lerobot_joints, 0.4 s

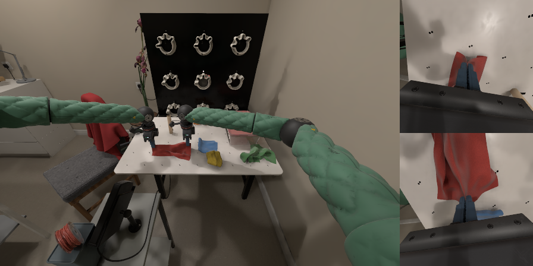R joints 79 15 -90 84 -100 86 -28, 817 103 60, 0 0 -100, 99 13 0, 2. L joints 100 49 -118 100 -88 68 146, 791 307 61, 0 0 -100, 99 13 0, 2. Torso joints 643. Base. Head 2 36. Camera 153 7 637, 80 3 -60, 4 -100 0
{"right_j1.pos": 79.4, "right_j2.pos": 15.5, "right_j3.pos": -89.8, "right_j4.pos": 84.1, "right_j5.pos": -100.5, "right_j6.pos": 86.1, "right_j7.pos": -28.3, "right_grip.pos": 2, "left_j1.pos": 99.9, "left_j2.pos": 49.3, "left_j3.pos": -118.4, "left_j4.pos": 100.3, "left_j5.pos": -87.7, "left_j6.pos": 67.8, "left_j7.pos": 146.3, "left_grip.pos": 2, "t1.pos": 643.3, "forward.pos": 0.0, "left.pos": 0.0, "turn_left.pos": 0.0, "pan.pos": 2.0, "tilt.pos": 36.1}

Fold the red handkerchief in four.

{"right_j1.pos": 83.2, "right_j2.pos": 15.0, "right_j3.pos": -87.3, "right_j4.pos": 81.7, "right_j5.pos": -97.2, "right_j6.pos": 89.8, "right_j7.pos": -27.8, "right_grip.pos": 0, "left_j1.pos": 104.0, "left_j2.pos": 47.4, "left_j3.pos": -116.9, "left_j4.pos": 96.4, "left_j5.pos": -82.6, "left_j6.pos": 72.4, "left_j7.pos": 140.3, "left_grip.pos": 3, "t1.pos": 642.7, "forward.pos": 0.0, "left.pos": 0.0, "turn_left.pos": 0.0, "pan.pos": 1.9, "tilt.pos": 36.0}
